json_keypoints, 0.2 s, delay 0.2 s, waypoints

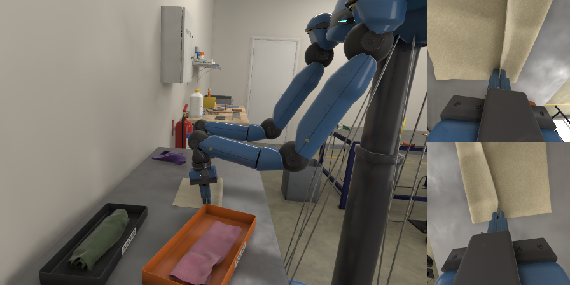R 523 -149 25, -18 40 -90, 98 5 -17, 2. L 493 97 22, -17 -1 -98, -98 -5 17, 5. Base. Camera 418 998 469, 7 -97 -24, -100 -8 5
{"right": {"points": [544.3, -197.3, 133.0, 512.3, -149.7, 27.0, 533.6, -148.6, 23.3]}, "left": {"points": [513.9, 98.1, 140.3, 480.9, 96.8, 24.3, 505.2, 98.0, 20.0]}, "base": [0.0, 0.0, 0.000]}

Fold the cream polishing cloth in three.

{"right": {"points": [543.9, -197.2, 133.4, 512.8, -149.6, 27.3, 532.9, -148.5, 23.8]}, "left": {"points": [512.7, 98.1, 140.5, 483.0, 97.0, 23.8, 502.7, 98.0, 20.5]}, "base": [0.0, 0.1, 0.000]}
